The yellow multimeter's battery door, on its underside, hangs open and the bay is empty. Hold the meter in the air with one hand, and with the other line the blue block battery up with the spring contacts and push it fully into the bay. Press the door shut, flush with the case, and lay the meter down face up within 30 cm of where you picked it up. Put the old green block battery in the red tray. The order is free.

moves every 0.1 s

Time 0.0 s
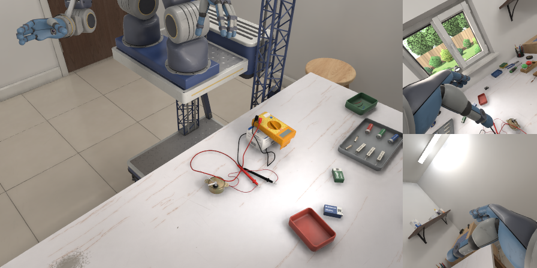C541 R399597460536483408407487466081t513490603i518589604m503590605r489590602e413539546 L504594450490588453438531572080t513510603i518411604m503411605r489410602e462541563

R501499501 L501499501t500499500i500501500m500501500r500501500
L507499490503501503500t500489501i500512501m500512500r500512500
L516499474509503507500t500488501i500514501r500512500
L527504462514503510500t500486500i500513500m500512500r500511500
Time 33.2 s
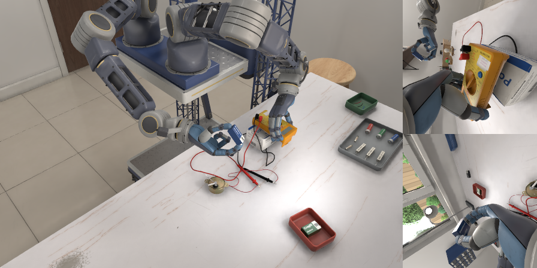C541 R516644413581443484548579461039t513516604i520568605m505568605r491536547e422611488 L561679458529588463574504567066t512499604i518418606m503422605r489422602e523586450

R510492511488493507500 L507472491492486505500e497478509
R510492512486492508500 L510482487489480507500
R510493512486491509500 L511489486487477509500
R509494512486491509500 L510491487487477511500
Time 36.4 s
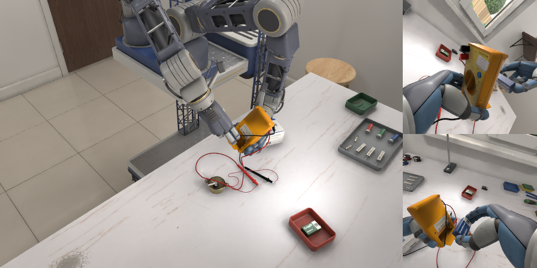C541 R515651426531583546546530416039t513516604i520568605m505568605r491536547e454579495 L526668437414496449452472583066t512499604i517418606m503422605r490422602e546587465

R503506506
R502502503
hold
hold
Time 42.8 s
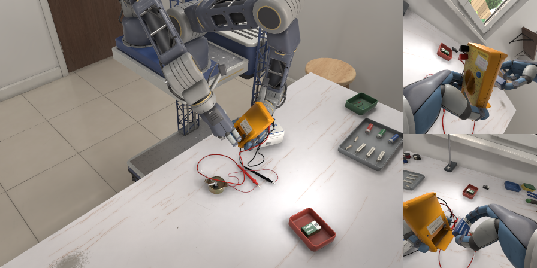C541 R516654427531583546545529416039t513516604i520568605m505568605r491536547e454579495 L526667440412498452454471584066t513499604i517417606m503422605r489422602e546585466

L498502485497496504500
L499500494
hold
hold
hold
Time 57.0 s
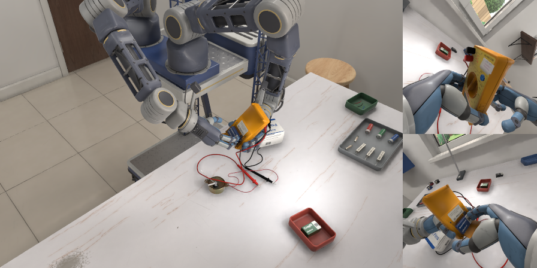C541 R515663441561547564553536423062t512505604i521578605m506581605r491534555e432594489 L525667439413494451455471584066t508505603i517426607m504427605r489425603e547588466

Ri497465494
R505502521504494499500
R506504523504495498500
R507505524503495498500
R507505524503495498500m498464491
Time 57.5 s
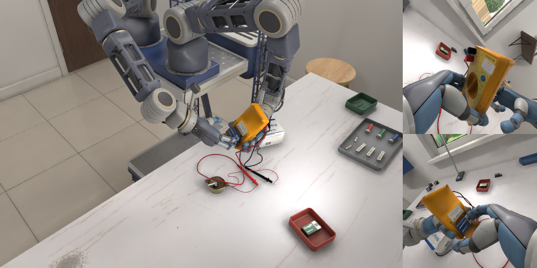C541 R515664441563546562551535422062t512505604i521578605m506580605r491534555e430594489 L525668440413494451455471584066t507505603i517426607m503427605r489425603e547588466

hold
hold
Ri497465494
hold
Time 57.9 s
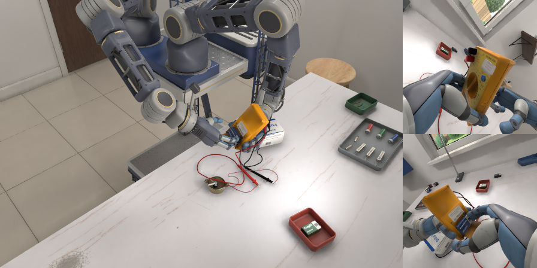C541 R515664441565546561551534421062t512505604i520578605m505580605r491534555e429594489 L525668440413495451455471584066t506505603i517426607m503427605r489426603e547588466

hold
R507504524504494498500
R508504525504495497500
R508504525504495497500 Lr500499499
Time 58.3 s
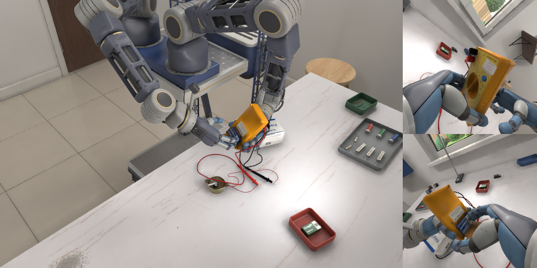C541 R515665442567544560550533420062t512505604i519578605m504580605r491534555e428595489 L525668440413495451455471584066t506505603i517426607m503427605r489426603e547588466

R508503524504494498500i499465494
R508503524
Lr500498500
hold
hold
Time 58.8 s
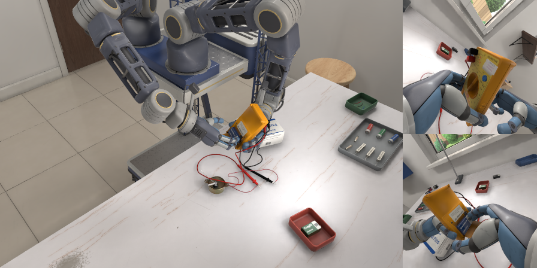C541 R516665442568544559549532419062t512505604i519578605m504580605r491534555e427596489 L525668440413495451455470584066t506505603i517426607m503427605r489425602e547588466

Lr500503500
Ri499465494
hold
Lr500498500
R507502521504492498500
R507503516505493496500m500464490
R507504512506493496500
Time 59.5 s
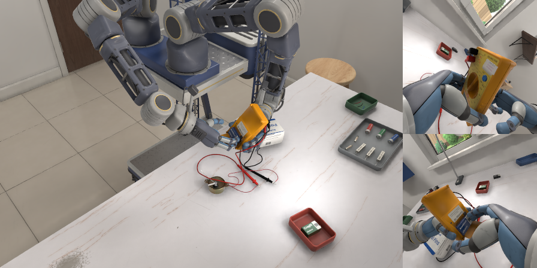C541 R516665441569541560550532420059t512505604i520576605m506578605r491534555e427597489 L525668439413495451454471584066t506505603i517426607m503427605r489424602e547588466

R507503509m500466491 Lr500502500
R507502508
R506502508
R506502507i497473494 Lr500498500
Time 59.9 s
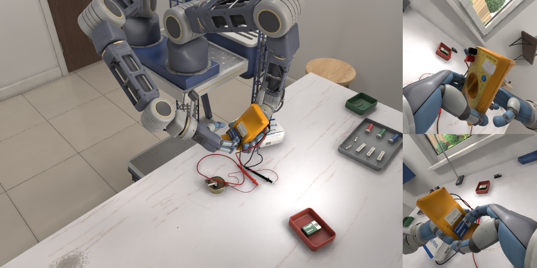C541 R516666438568539562552533421052t513505604i521568605m507570604r491534555e430601488 L525668439413495451454471584066t507505603i517426607m504427605r489425602e547587466

R506501506i497476495m498475492
R505501507i497479496m498478493
R504501508i498482496m499481493 Lr500502500
R503502509i499485497m500483494
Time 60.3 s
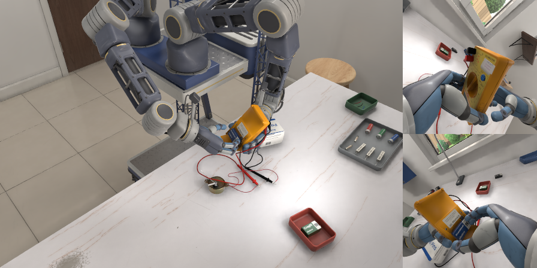C541 R517666436568538563553534422046t513505604i520563605m506565604r491534555e432603487 L525668438413495451454471584066t507504603i517424607m504426605r489424602e546588465

Ri499487498m500485495
R503501510i498489499m499486496 Lr500499500
Ri498491499m499488496
Ri498493499m499489497
Ri498494499m499490497 L501498496r500502500
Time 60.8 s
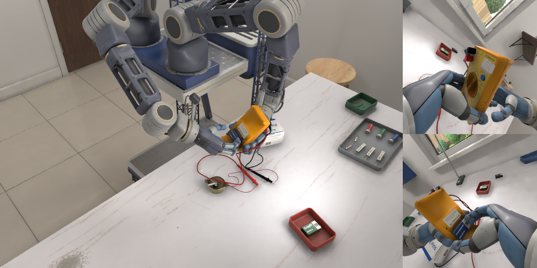C541 R518666436567538563554534423048t513505604i520564605m506566605r491534555e432603487 L525668438413495450454471584066t507503604i517424607m504426605r489424602e546588465

Ri499495499m499491497
Ri499496500m500491498
Ri499497500m500491498
Ri499497500m500492498
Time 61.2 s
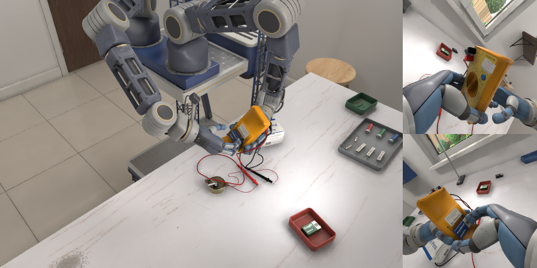C541 R517666436567538563554534423051t513505604i520567605m505569605r491534555e432603487 L526668438414495450453471584066t507502604i516423607m504425605r489424602e546588465

Ri499498500m500492498
Ri499499500m500492499
R503500505501496502500i499499500m500492499
R503499502501495504500i499500500m500492499
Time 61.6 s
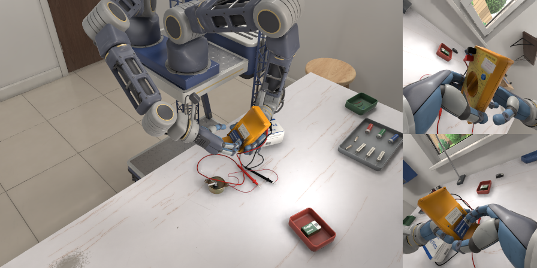C541 R517666436566539564555534423053t513505604i520570605m506572605r491534555e433603487 L526668438414495450453471583066t508502604i516422607m504425605r489424602e546588465

R501498501501496504500i499501500m499493499
R499498500i499502500 Lt506461495i501516501r501503500
R497497499i499503500m500494499
R495496498i500504500
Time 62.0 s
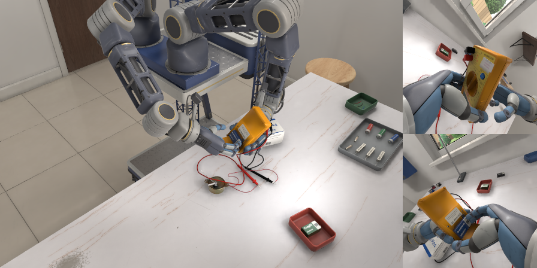C541 R517665435563540566556536425053t513505604i519570605m505571605r491534555e436603487 L525668437414495450453471584065t509501604i517422607m504424605r490423602e546587465

R493495499m500495500
R492494500i501502500m500504501 Lt504462495m499510499r499505500
R493495506m500507501
R494495511m500506500
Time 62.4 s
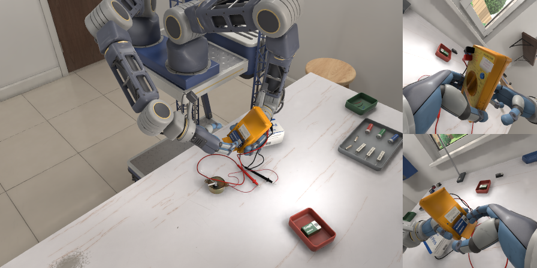C541 R514664435563540567556537426055t513505604i519574605m505570605r491534555e434602487 L526668437414495450453472584065t509500604i517421606m504423605r490423602e546587465

R495496513m500504500
R496497513
R499498510
R500498505 Lt503462495i500517501m500510499
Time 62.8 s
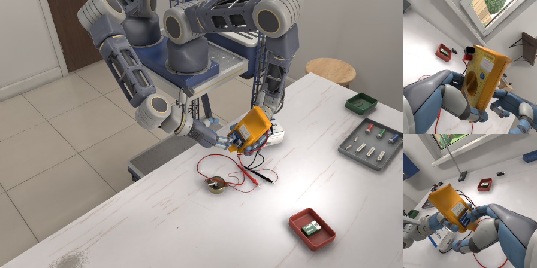C541 R512663440563540567556537426057t513505604i520574605m505574605r491534555e430598489 L526668437414495450453472584065t509500604i517421606m504423605r489423602e546587465

hold
hold
R504499501500498501500
R507499500499497502500
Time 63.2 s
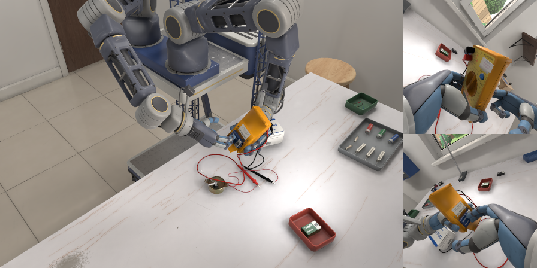C541 R512663440562540567556537426057t513505604i520574605m505574605r491534555e431598488 L526668437414495450453472584065t508500604i517422606m504423605r489423602e546587465

R508500501
R506502503
R506503504
R507503506
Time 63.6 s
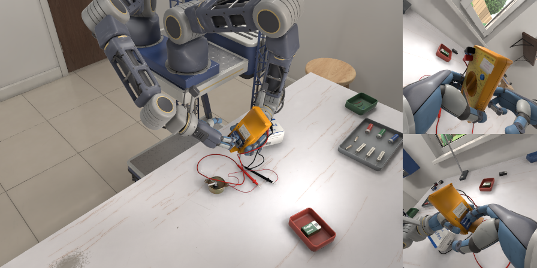C541 R515663440560542568557537427056t513505604i520573605m505574605r491534555e433598488 L526668437414495449453472583065t507500604i517422606m504423605r489422602e546587465

R507503507 Lr501507501
R506502507i501503500
R505502506
Ri501504500
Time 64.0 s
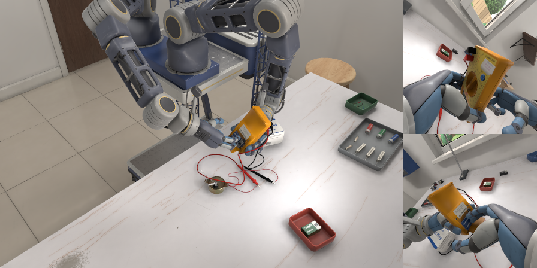C541 R516664441561542567556537426055t513505604i520572605m505573604r491534555e433598488 L526668437414495449453472583065t505500604i517422606m504423605r490422602e546587465

R504501505m500502501
Ri500504500 Lt508463496r500507500
hold
Rm500503502
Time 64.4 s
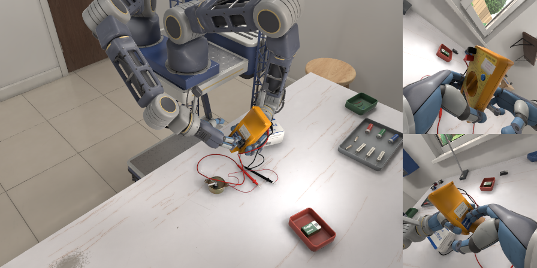C541 R517665441561542567556537426056t513505604i520574606m505573605r491534555e433598488 L526668437414496449453472583065t506500604i517422606m504423605r490422602e546587465

hold
R504501505
R506502506
hold
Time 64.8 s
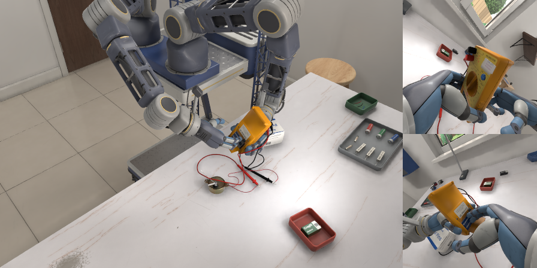C541 R517665441561542567556537426057t513505604i520576605m505573605r491534555e434598488 L526668437414496449453472583065t506500604i517422606m504423605r490423602e546587465

R505501506m500505501
Ri501500499 Lt509463496
hold
Rm501506501
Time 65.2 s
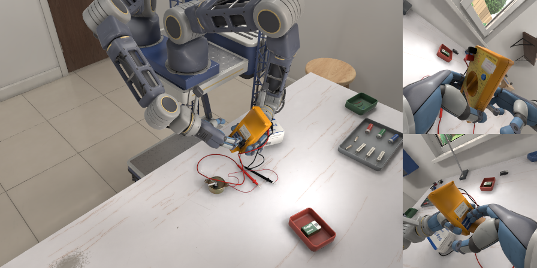C541 R517665441561543567556537426057t513505604i520576605m505572605r491534555e434598488 L527668437414496449452472583065t506500604i517422606m504423605r490423602e546588466

hold
R503500505t500499501i500500501m501507501
R496498501501499496500t500499500m500508501
R490496496501500494500i500499501
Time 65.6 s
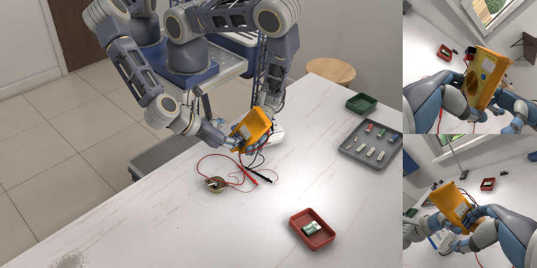C541 R517664441561541567557536426058t512504605i520576605m506574605r491534555e433599488 L526668437414496450453472583065t508500604i517422606m504423605r490423602e546587465

R487494493501500495500m500507500
R487491492i500499500m500501500 Lt505462495i499517501r500505500
R486492493m500496499
R486496494
